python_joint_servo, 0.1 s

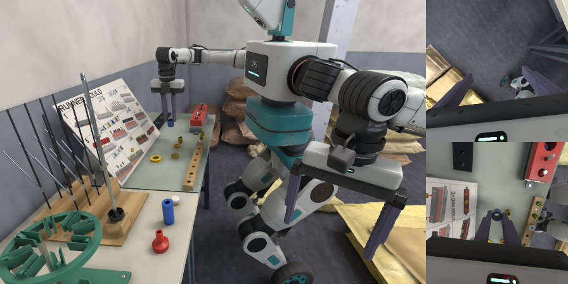R joints 91 40 -86 103 -88 95 -10, 451 -163 110, 0 0 -100, -96 28 0, 26. L joints 106 126 -90 127 -90 106 -134, 180 520 116, 0 0 -100, 71 -71 0, 128. Torso joints 233. Base. Camera 450 772 450, -18 -88 -44, -98 19 1
right.servo_j([1.588, 0.691, -1.495, 1.805, -1.538, 1.650, -0.172])
right.gripper.move(0.026)
left.servo_j([1.847, 2.201, -1.569, 2.215, -1.568, 1.845, -2.341])
left.gripper.move(0.128)
torso.move(0.233)
base.move(0.000, 0.000, 0.000)

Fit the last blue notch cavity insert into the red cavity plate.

right.servo_j([1.604, 0.825, -1.469, 1.946, -1.499, 1.681, -0.163])
right.gripper.move(0.000)
